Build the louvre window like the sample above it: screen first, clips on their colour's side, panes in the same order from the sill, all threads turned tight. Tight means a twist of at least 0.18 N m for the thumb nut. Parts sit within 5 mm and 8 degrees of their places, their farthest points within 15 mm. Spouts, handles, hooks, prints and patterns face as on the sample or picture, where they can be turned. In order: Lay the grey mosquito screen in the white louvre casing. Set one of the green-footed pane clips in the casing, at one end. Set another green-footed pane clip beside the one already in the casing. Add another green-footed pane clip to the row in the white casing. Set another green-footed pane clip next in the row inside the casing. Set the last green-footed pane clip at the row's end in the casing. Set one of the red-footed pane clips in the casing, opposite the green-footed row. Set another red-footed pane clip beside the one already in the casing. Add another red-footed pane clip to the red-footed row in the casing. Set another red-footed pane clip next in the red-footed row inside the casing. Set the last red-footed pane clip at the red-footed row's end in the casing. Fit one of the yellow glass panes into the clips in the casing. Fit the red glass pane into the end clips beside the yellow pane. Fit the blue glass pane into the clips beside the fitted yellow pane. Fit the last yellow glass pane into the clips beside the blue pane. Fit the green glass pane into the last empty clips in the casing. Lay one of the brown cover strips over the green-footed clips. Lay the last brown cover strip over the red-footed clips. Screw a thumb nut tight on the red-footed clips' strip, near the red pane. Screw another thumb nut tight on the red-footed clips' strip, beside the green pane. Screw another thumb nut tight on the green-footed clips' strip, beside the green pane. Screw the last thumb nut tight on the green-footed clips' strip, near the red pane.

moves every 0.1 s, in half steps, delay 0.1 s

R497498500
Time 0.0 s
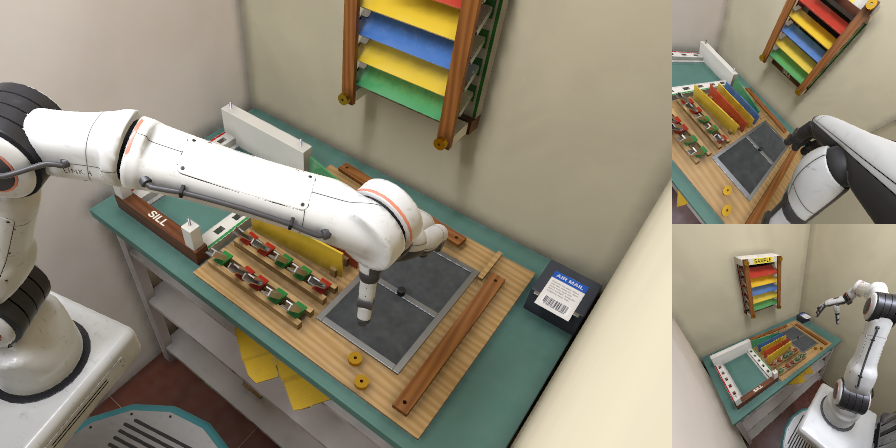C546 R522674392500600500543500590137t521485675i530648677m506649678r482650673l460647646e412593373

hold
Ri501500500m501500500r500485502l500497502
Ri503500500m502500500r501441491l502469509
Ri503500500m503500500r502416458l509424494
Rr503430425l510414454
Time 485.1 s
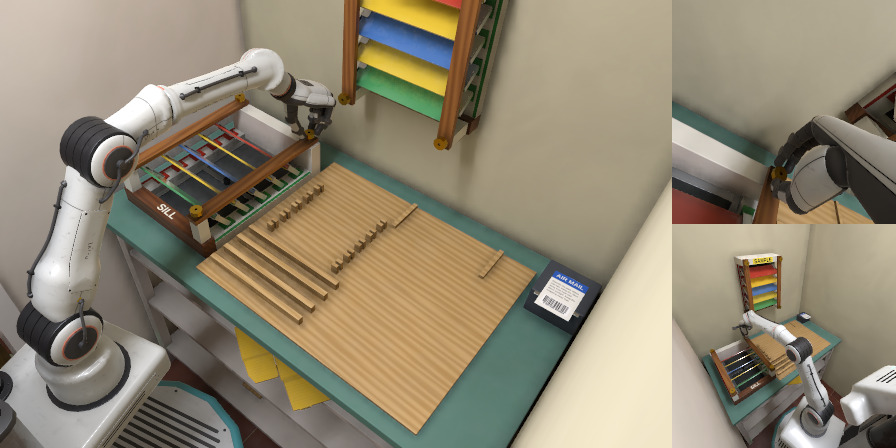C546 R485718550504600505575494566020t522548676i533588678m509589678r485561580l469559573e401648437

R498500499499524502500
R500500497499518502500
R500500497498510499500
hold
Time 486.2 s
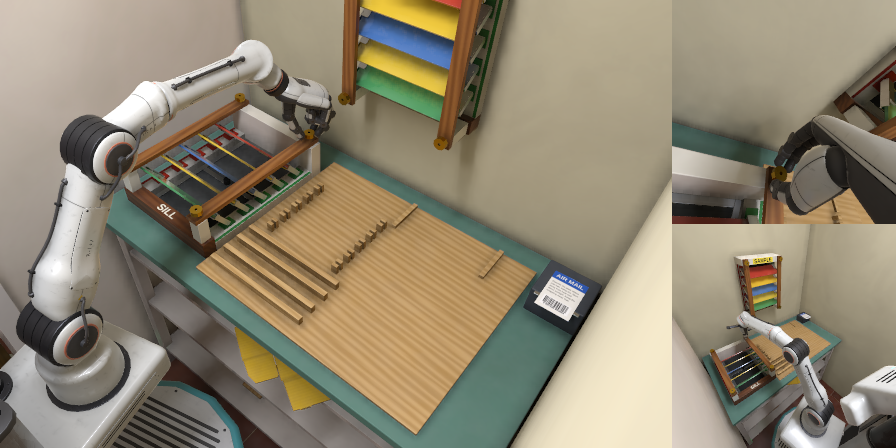C546 R484718550505600503587494549023t522546676i534590678m509591678r485561580l468559573e400649440

R500500497498498499500m500501500
R499496502495488493500i499501500
R499494504492476488500
R498494506491470485500
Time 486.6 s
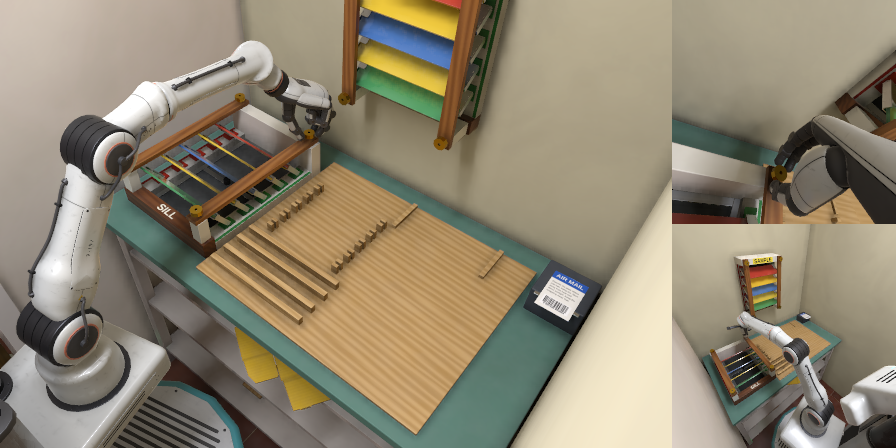C546 R485718550507600501585494553026t522545676i533591678m509592678r485561580l469559573e400649440

R498496506491470485500i500499500
R499496504489470486500r501500500l499500500
R498494506490470487500
R493494515496482492500t499504499
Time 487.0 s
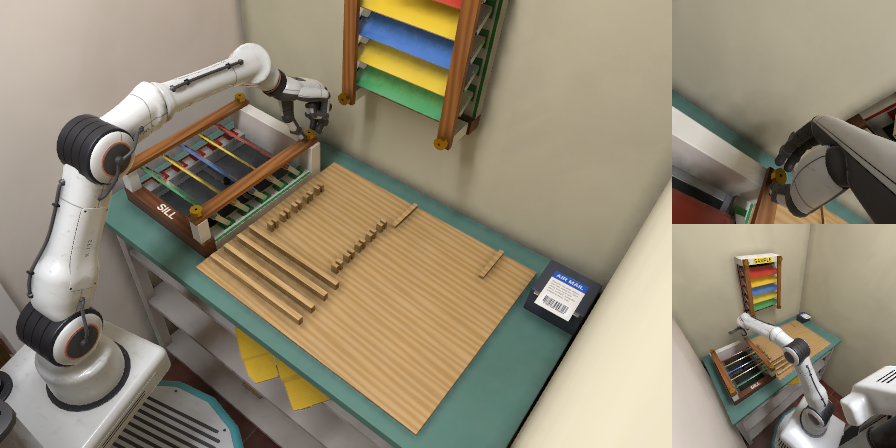C546 R485718551520598495567490574029t523541677i533591678m509592678r486561580l468559573e399649439

R490496525
R495496532t500508498r499500500l501500500
R508498532t501508498
R521498528t501509498
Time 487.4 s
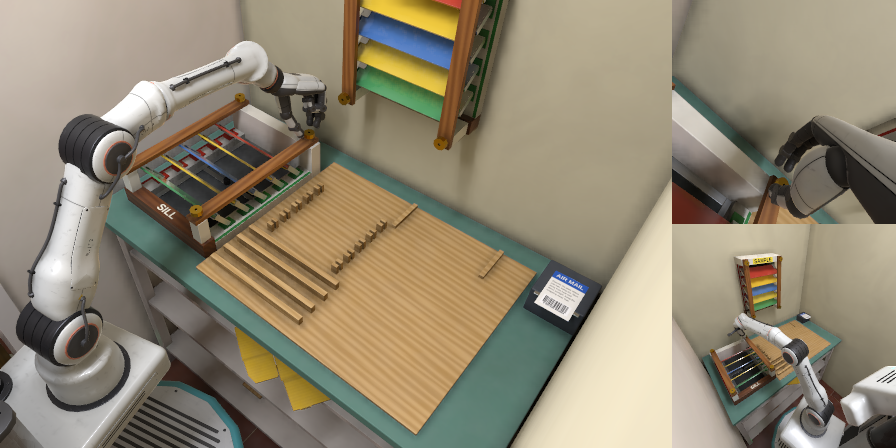C546 R483717556523597495563489577030t522540677i533591678m509592678r486561580l468559573e399650442

R530498517t499508498
R537496505t498506498
R536498491t498501500l501500500
R529498477t499496501r500499501l501499501
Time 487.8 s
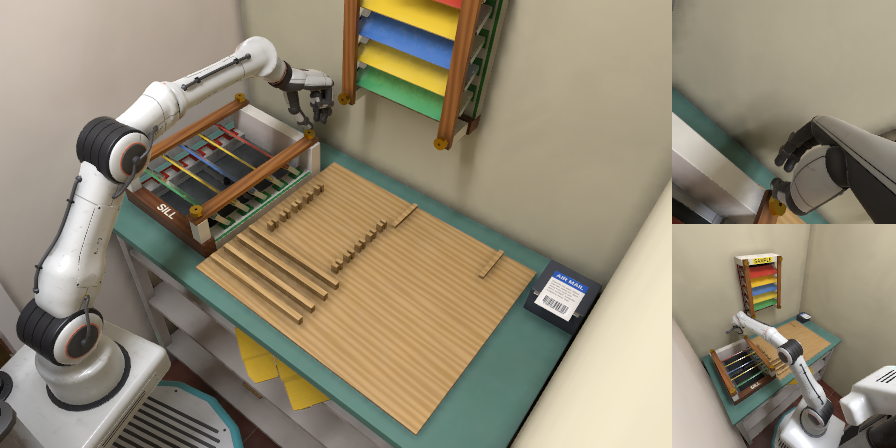C546 R489717561522597495563490577021t523549674i533591678m509592678r485561580l468559573e403655447

R518498468t499493502i501501500r500499502l501498505
R503498464t499492502r500499502l501498505
R489500463t499490502r500499502l501499505
R476500470t500488503r500499503l501500502
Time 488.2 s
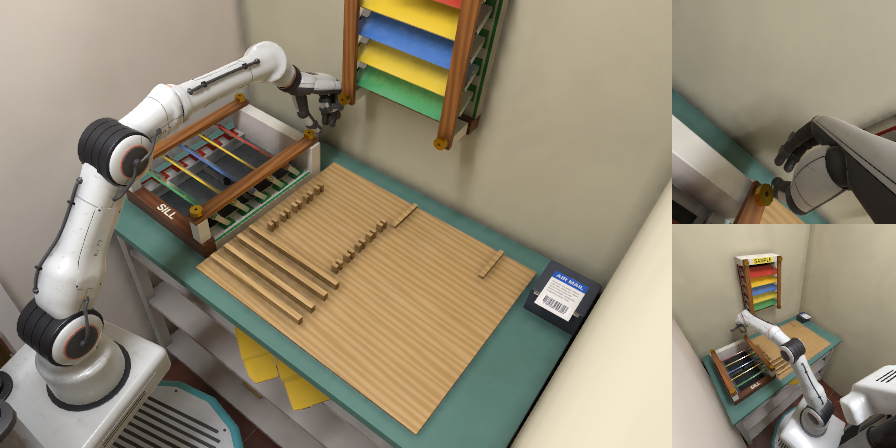C546 R494717555523597496563489577021t522550674i534592678m509592678r486560582l469557577e404653444

R467502481t501487503
R461502494t503490502r500499503l501500501
R461502507
R469498519t503500500r500499502
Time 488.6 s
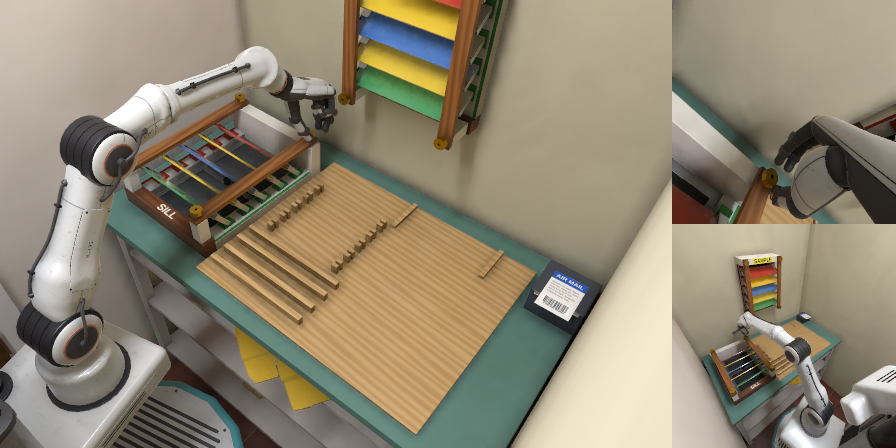C546 R488717551523597496563489577034t520537677i534592678m509592678r486559585l469557579e400649439

R481498526t501505499r500500501
R493500531t500505499r500500503l501499502
R506498531r500500503l500500502
R521498525t499504500r500500503l500500502
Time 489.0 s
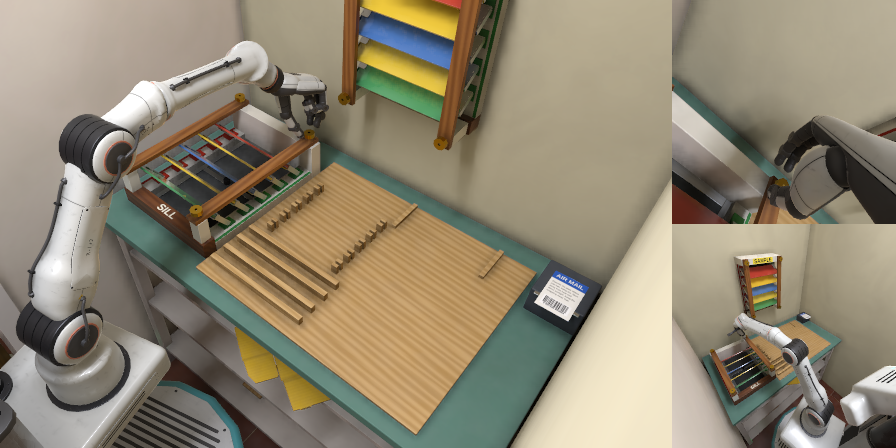C546 R483717556522597495563489577033t523538677i534592678m509592678r486558588l469556580e399650442

R530498517t498504500r500500503l501500502
R536498503r500499502
R539498490t495504499
R534498474t493502499
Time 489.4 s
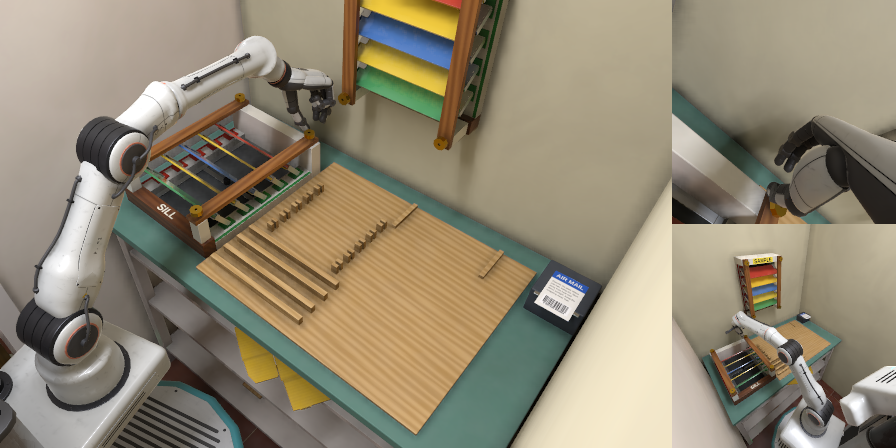C546 R488717561522597495563490577029t526542677i534592678m509592678r486558591l470556583e403655447

R523498462t492498500
R506500458t494494501
R490500461t496492501
R476502470t499491501
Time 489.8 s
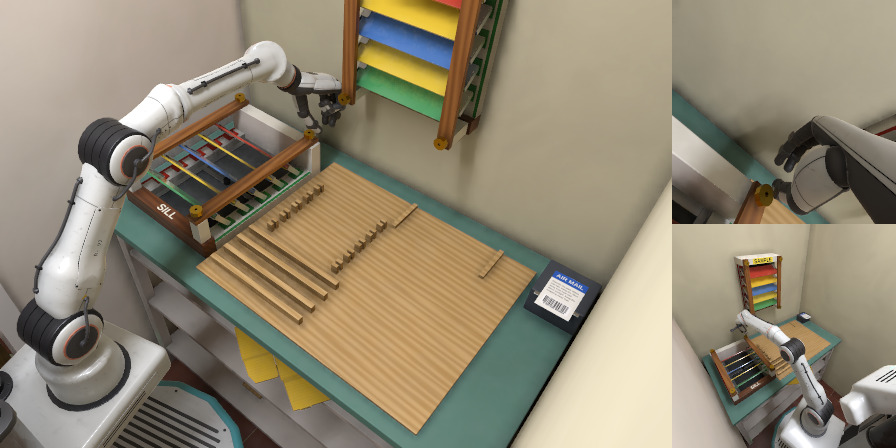C546 R494717555522597496563489577023t519548675i534592678m509592678r486557592l470556583e404653444

R470500480t501492501
R465500492t503493502
R464498507t504496501
R472498519t504500500
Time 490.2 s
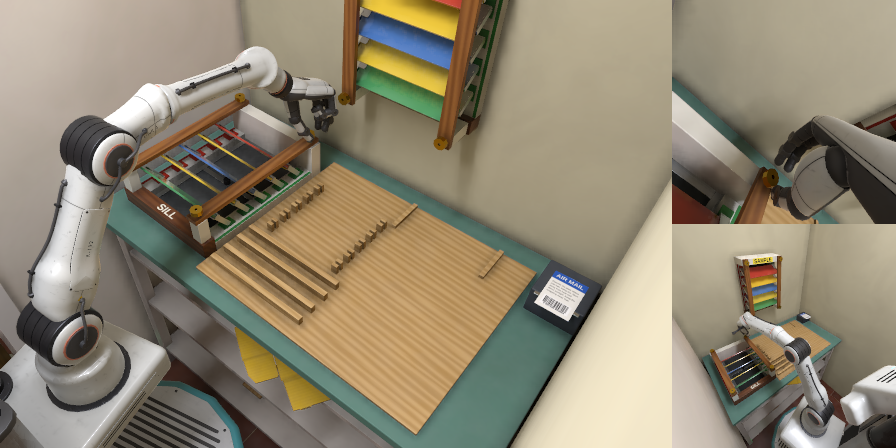C546 R488717551523597496563489577033t518538676i534592678m509592678r486557592l470556583e400649439

R483498525t503503500
R495498529t502504500
R506496531t501505500
R520498524t500505499
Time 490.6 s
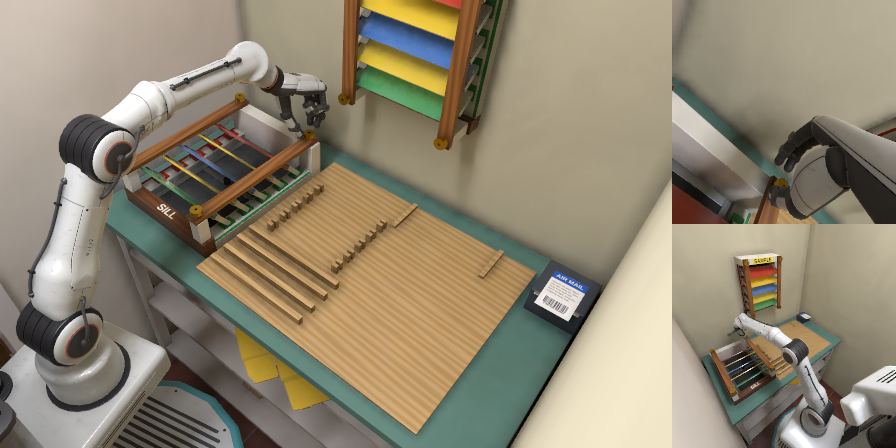C546 R484717556522597495563489577034t522537677i534592678m509592678r486557592l470556583e399650442

R529498518t500507499
R537498505
R540498492t496506499
R534498474
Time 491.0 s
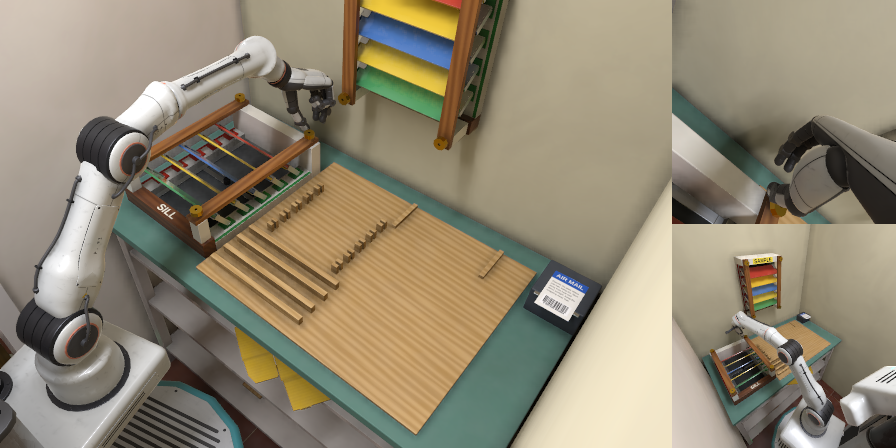C546 R489717561522597495563490577027t527544676i534592678m509592678r486557592l470556583e404656448

R525498463t493499499
R508498458t494495500
R492500460t496492501
R475500467t499493501
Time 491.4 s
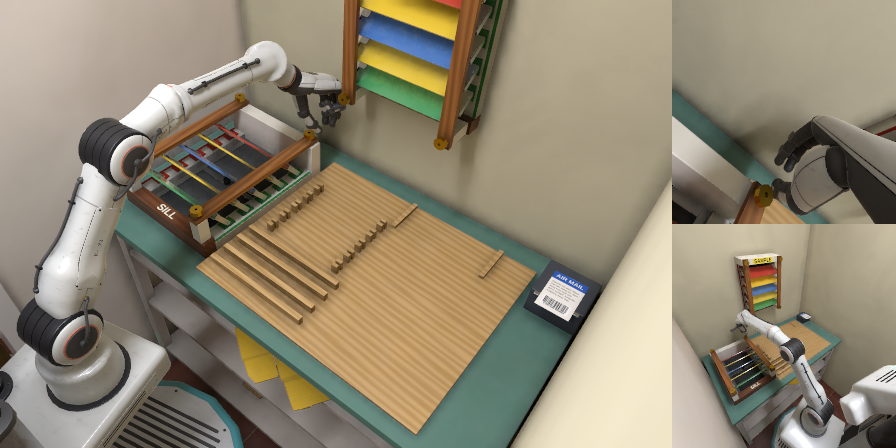C546 R494717555522597495563489577024t519547675i534592678m509592678r486557592l470556583e404653444

R468500476499498502500t501489502i500503500m500503500r500500501
R463500488502492507500t502490501i500504500m500504500l500499501
R464502497504486514500t503492501r500500502
R480502496507482516500t502499500
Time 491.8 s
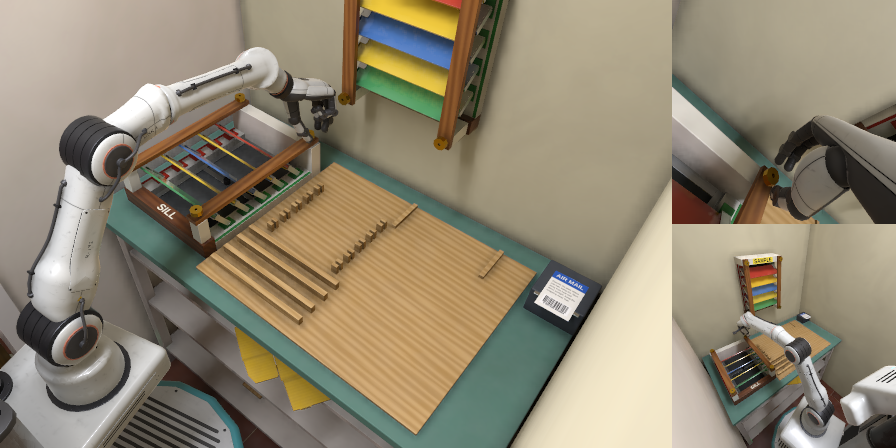C546 R486718550520598498560490579039t519536676i534595678m509595678r486557593l470555584e400648437

R495500496509482518500t502502500
R505498494508482519500t501503500
R507498495509484518500t501502500
R504500498507490511500
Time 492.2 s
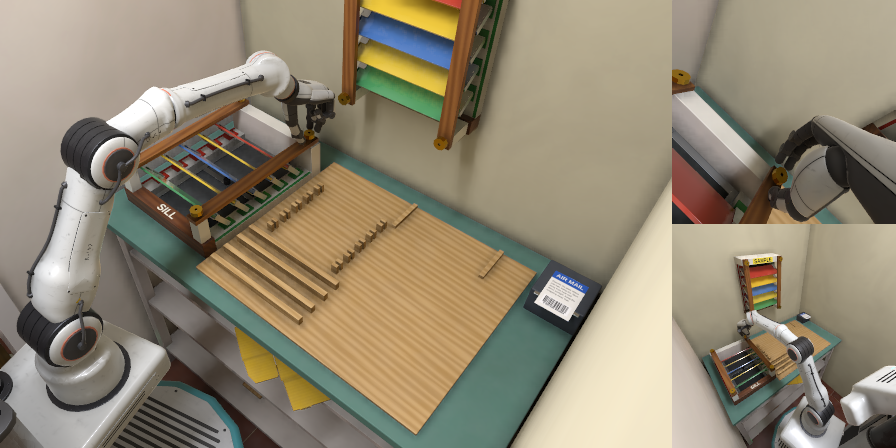C546 R484718550507600504549493587038t521536677i534596678m509596678r486557594l470555584e404649436

hold
hold
R500498497
hold
hold
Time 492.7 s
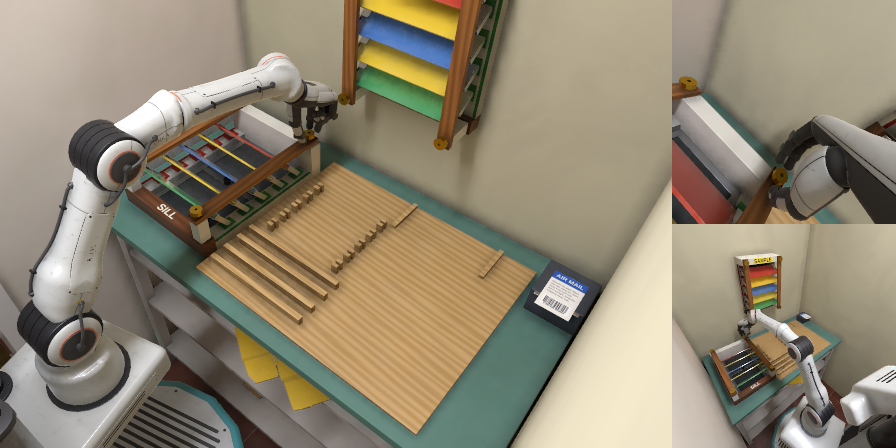C546 R485718550504600507547492588038t521537677i534596678m509596678r486557594l470555584e405649436

Rt500503500i500498500m500497500
Rt500502500i500499500m500499500
Rt501508499i499497500m500496499r500500498l501501498
Rt500499500i500501500m500499500r499500500l500500501
Rt500506498i500497499m500497499r500500499l500500499
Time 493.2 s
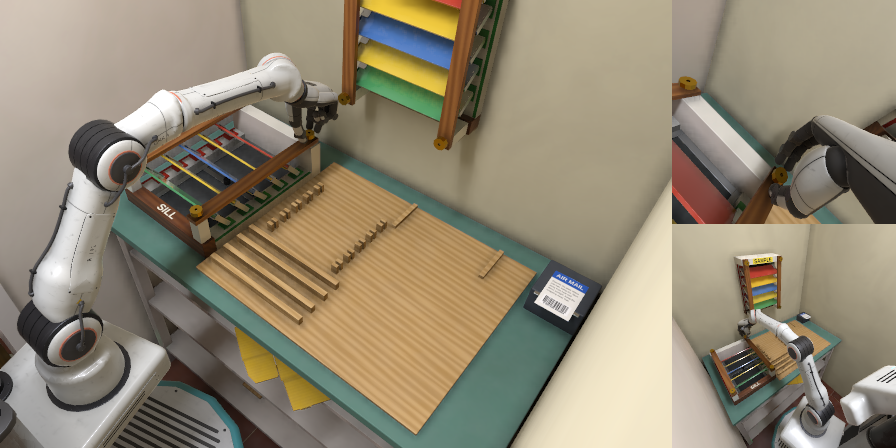C546 R485718550504600507547492588031t522542676i533594678m509593677r486557593l470556583e405649436

Rt499499500i500498500m500500501r500500501l500500501
Rt500504500m500498500r500500499l501500500
Rt501510498i499496499m500496498r500501496l501501497
R498498499500502500500t502516496i499493498m499492497r500500496
R498496499497508495500t500496501i500501501m500502501r500500502l500500502
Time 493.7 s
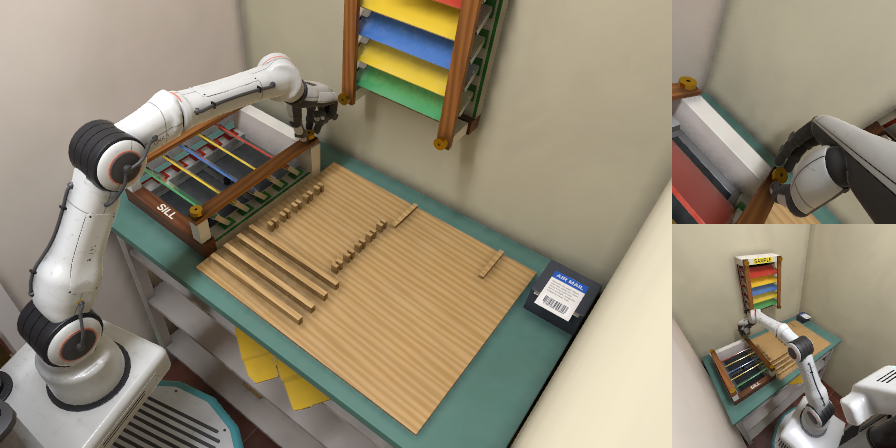C546 R485718550504600507547492588025t522544676i533591677m509590677r486557592l470556583e405649436

R497494503493514487500t499493502r500500503l500500503
R498494506491518482500t499493502i501504502m500504502r500500503
R498494506492518481500t500497500i501501500r500500501l500500501
R496494505492516481500t500500499m500500499
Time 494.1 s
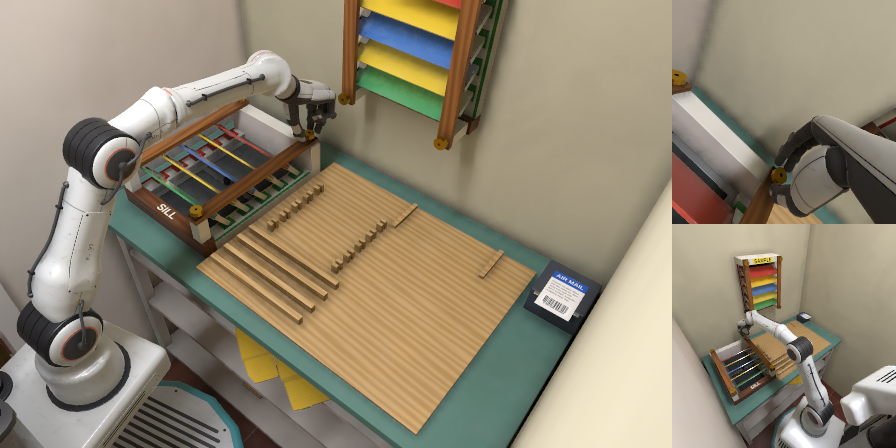C546 R485718551513599501556492582032t521539677i534593679m509593678r486557593l470556584e401648437

R495494506493516484500t500501499m500499499
R492496517494510488500t500501500
R487498526
R493498531
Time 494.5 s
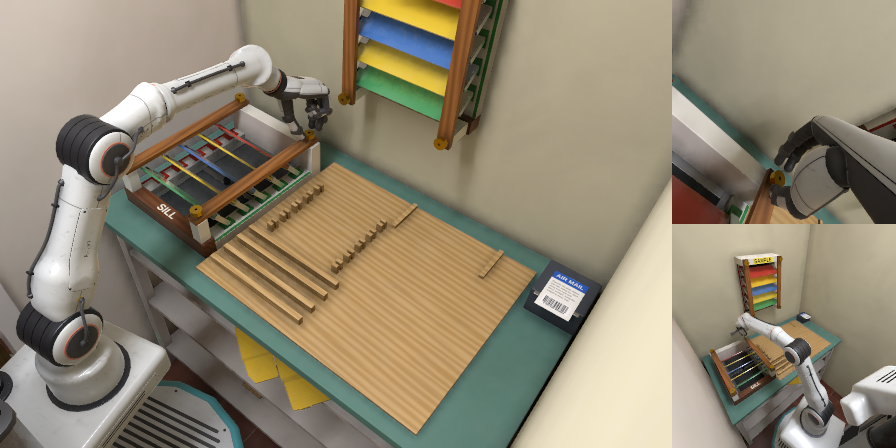C546 R484717553522597495563489577033t521538677i534592678m509592677r486557594l469556585e399649440

R506498531500500500500t501504500
R520498526t501506499
R530498520t500507499
R537498505t498507499
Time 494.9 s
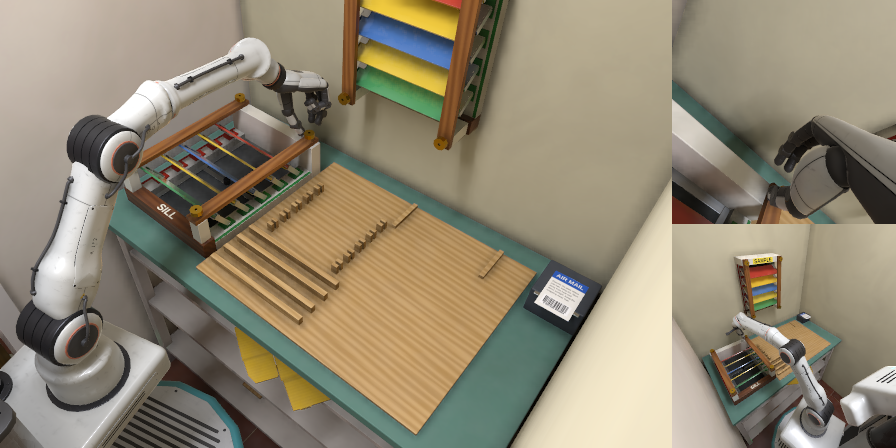C546 R485717559522597495563490577034t523537678i534592678m509592677r486557594l469556585e401653445

R540498489t496506499
R537498473t493503499
R525498463t492498500
R507500459t493495501
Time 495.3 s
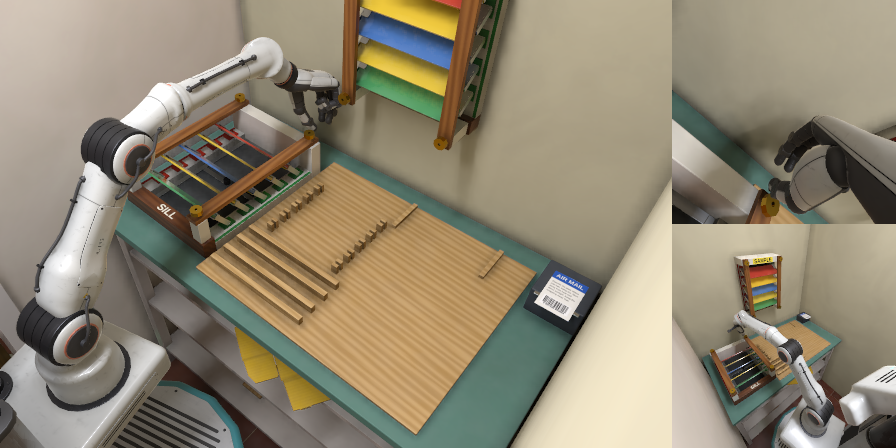C546 R492717559522597495563490577023t525548675i534592678m509592677r486557594l469556585e404656447

R490500461t495492501
R476500470t498491501
R468498479t500492501
R467498494t502494501
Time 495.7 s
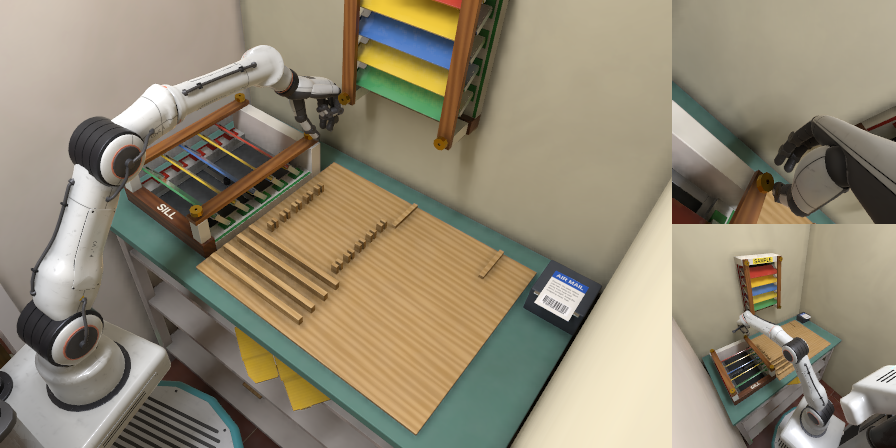C546 R491717551522597496563489577030t517542676i534592678m509592677r486557594l469556585e401649439

R467498506t503497501
R473498517t503501500
R483498525t503503500
R495498532
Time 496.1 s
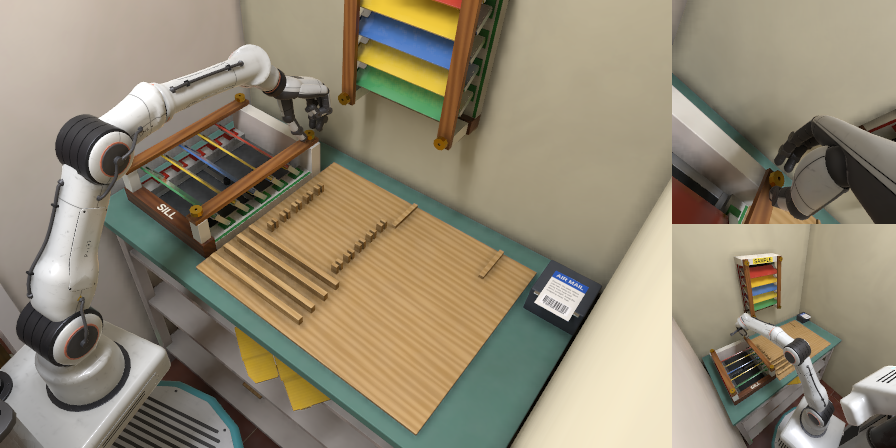C546 R484717553522597495563489577034t519538677i534592678m509592677r486557594l469556585e399649441

R506498531t502504500
R520498526
R530500517t500507499
R539498503t498507498
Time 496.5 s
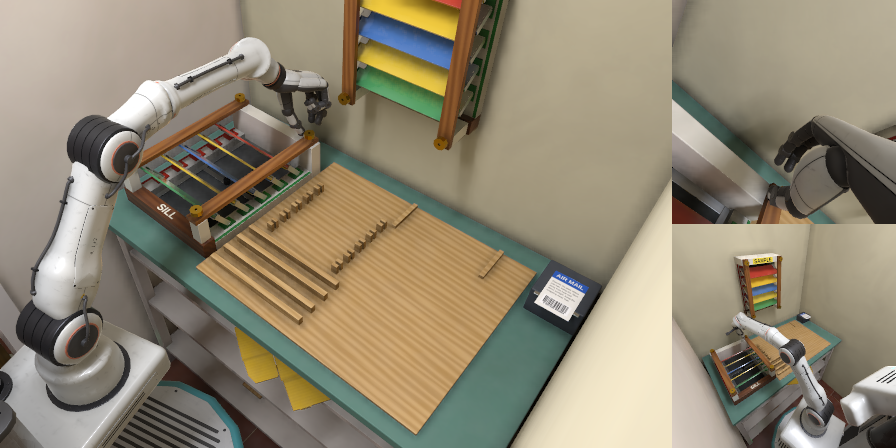C546 R485717559522597495563490577034t524537678i534592678m509592677r486557594l469556585e401653445

R542498490t496506498
R536498475t493503499
R522496464t492499500
R506498458t494495501
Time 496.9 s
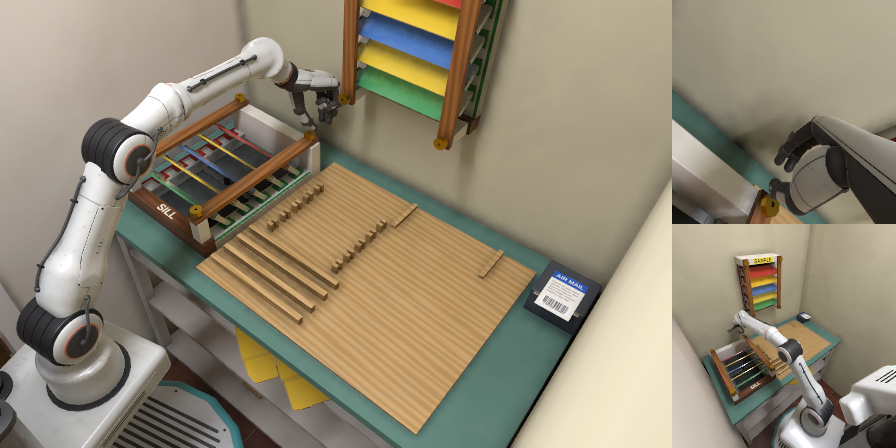C546 R492717559522597495563490577023t525548675i534592678m509592677r486557594l469556585e404656447

R493500461t495491502
R478500470t498490502
R469500478t500490502
R465498492t502494501
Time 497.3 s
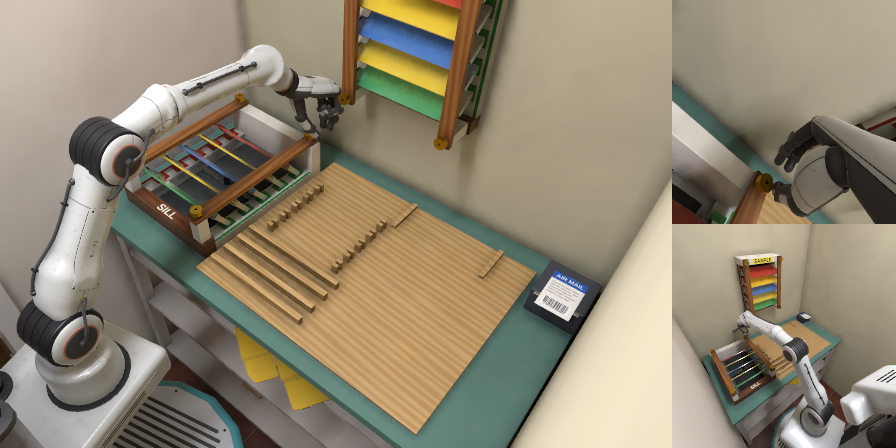C546 R491717551522597496563489577029t517542676i534592678m509592677r486557594l469556585e401649439

R465498505t503496501
R473498517t503501500
R481498526t503503500
R495500532
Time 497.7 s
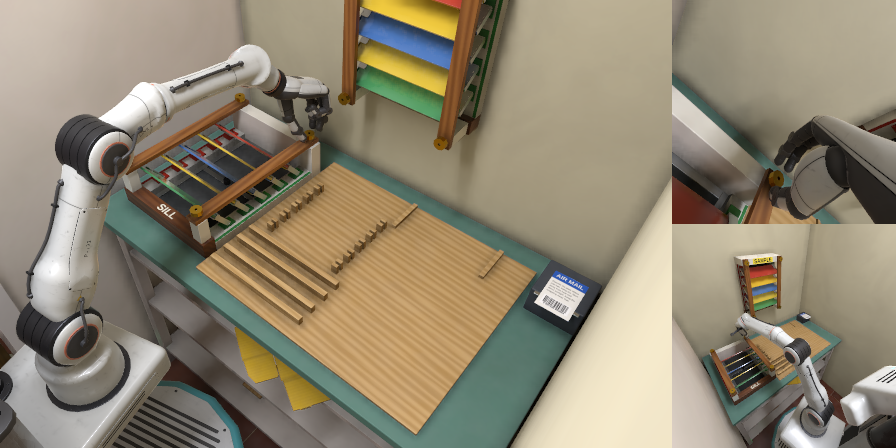C546 R485717552523597495563489577034t520537677i534592678m509592677r486557594l469556585e399649439

R509498530t501503500
R521498525t500504499
R530498517t499506499
R537498505t497507498
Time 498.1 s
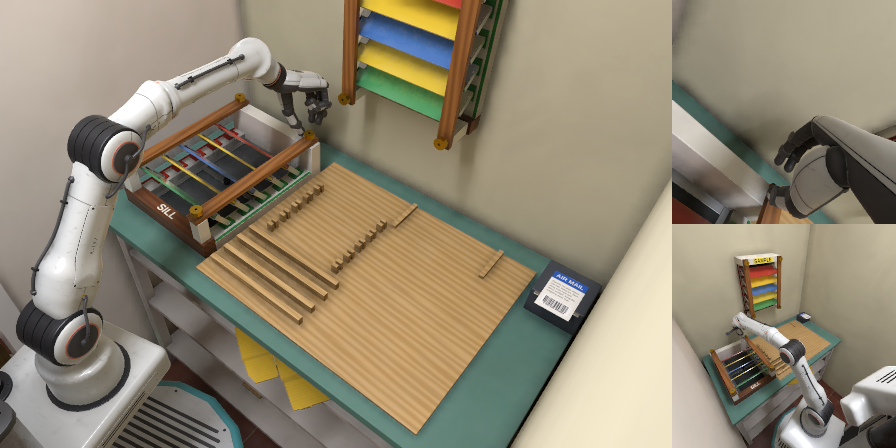C546 R486717560522597495563490577034t525537678i534592678m509592677r486557594l469556585e402654447

R542496490t495507499
R537496473t492504499
R525498463t491499500
R506500458t494495500
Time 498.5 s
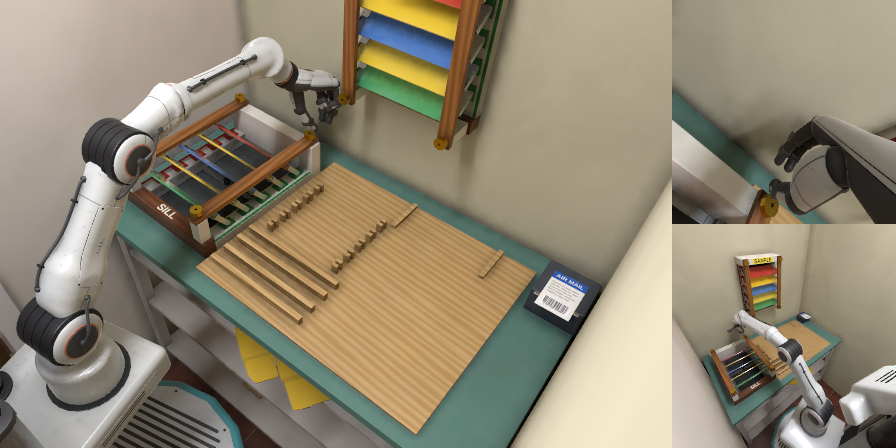C546 R493717558522597495563490577023t522548675i534592678m509592677r486557594l469556585e405655446

R492500460t496493501
R477496468t500494501
R469498478t502492501i500502500m500503500
R463500488502492507500t503494501i500503500m500504501
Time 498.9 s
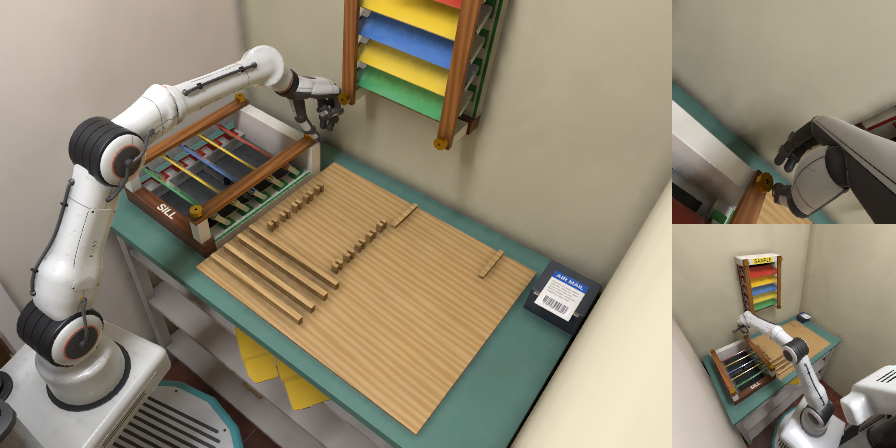C546 R491717551522597496563489577030t518542676i534592678m509592677r486557594l469556585e400649439

R464502497506486515500t503496501
R481500498507482516500t502499500
R497500495508482519500
R505500494508482519500
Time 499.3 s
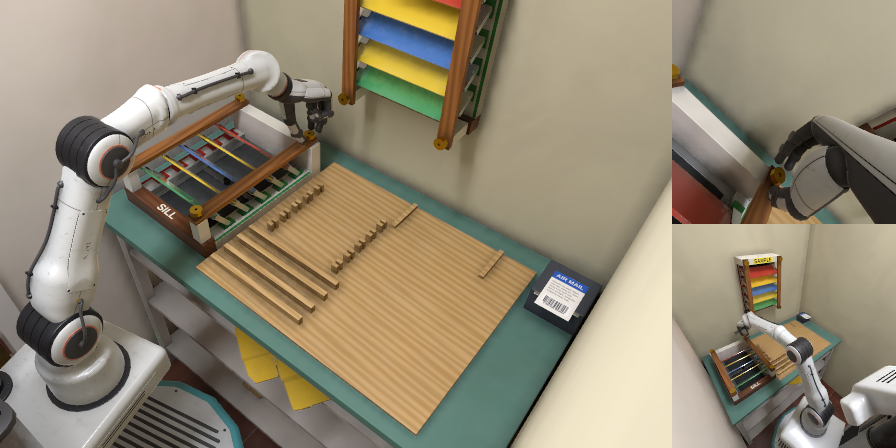C546 R484718550514599501555491583038t521537677i534595678m509596678r486557594l469556585e401648436

R507500495509484518500
R504498498507490511500
hold
hold
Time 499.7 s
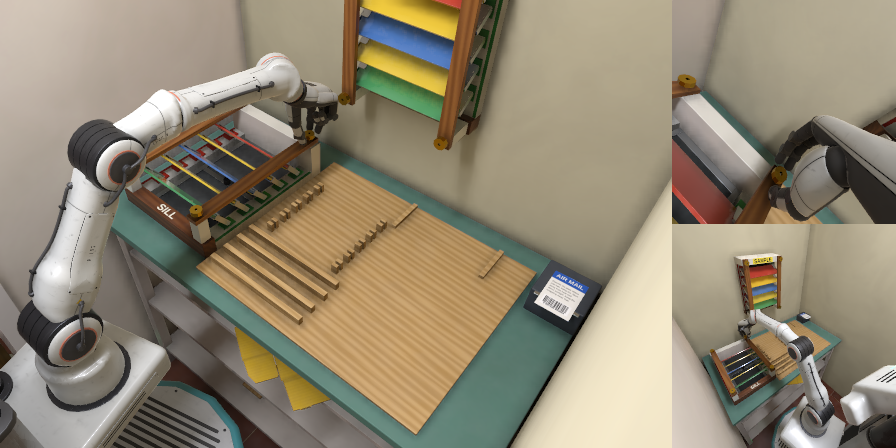C546 R485718550504600506547493588038t521537676i534595678m509596678r486557594l469556585e405649436

R500500497
hold
hold
Rt500503500i500497500m500497500
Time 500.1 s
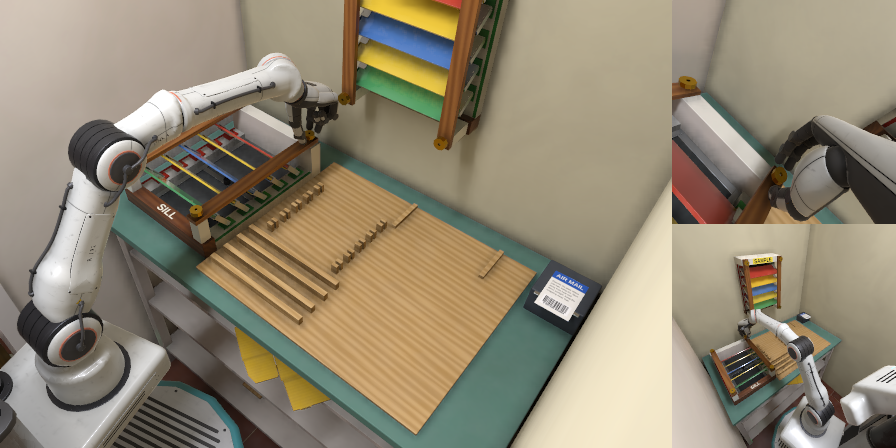C546 R485718550504600506547493588038t521537676i534595678m509596678r486557594l469556585e405649436

Rt501504500i499497500m500497499
R498498499t501513497i499493498m500493497r500500497l501500497
Rt500501500i500499500m500498500r499500500l501500500
Rt500499501i500498501m500499501r500500501
Rt499494501i500498501m500498501
